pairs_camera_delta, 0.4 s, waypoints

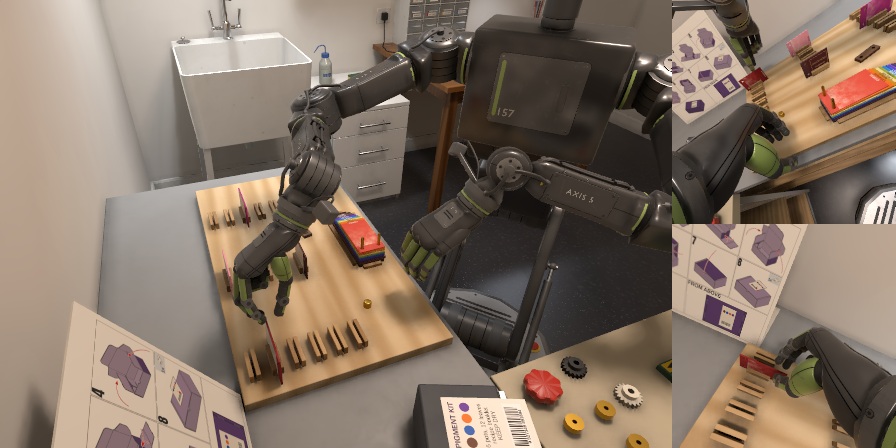R -105 136 689, 10 94 33, -94 20 -29, 13, tips 15 32 124, 24 61 125, 7 60 125, -10 40 66, -21 39 60. L 160 67 809, -6 72 69, 91 -24 33, 35, tips 15 -22 125, 21 -71 125, 4 -72 126, -12 -73 122, -27 -75 109. Base. Camera 618, 0 -81 -59

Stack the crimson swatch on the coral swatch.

R: position x=-2 y=+8 z=+0 rotation rx=-0.6 ry=-0.7 rz=+0.9 grip=+1 thumb thumb_x=+0 thumb_y=+0 thumb_z=+0 index index_x=+0 index_y=+0 index_z=+0 ring ring_x=+0 ring_y=+0 ring_z=+0 little little_x=+0 little_y=+0 little_z=+0 | L: position x=+0 y=+0 z=+0 grip=+1 thumb thumb_x=+0 thumb_y=+0 thumb_z=+0 index index_x=+0 index_y=+0 index_z=+0 middle middle_x=+0 middle_y=+0 middle_z=+0 ring ring_x=+0 ring_y=+0 ring_z=+0 little little_x=+0 little_y=+0 little_z=+0 | base forward=+0 left=+0 turn_left=+0.0
